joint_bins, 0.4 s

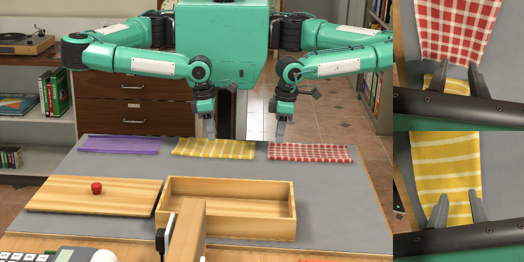R joints 91 26 -97 118 -92 73 0, 447 1 76, -1 18 -98, 100 3 0, 32. L joints 91 56 -97 129 88 -79 -16, 443 206 75, 0 -10 -100, 100 3 0, 32. Torso joints 538. Base. Camera 2014 151 711, -92 -12 -37, -12 99 0

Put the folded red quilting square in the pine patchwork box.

122 82 135 85 128 125 131 81 127 167 130 113 130 117 74 81 128 128 128 128
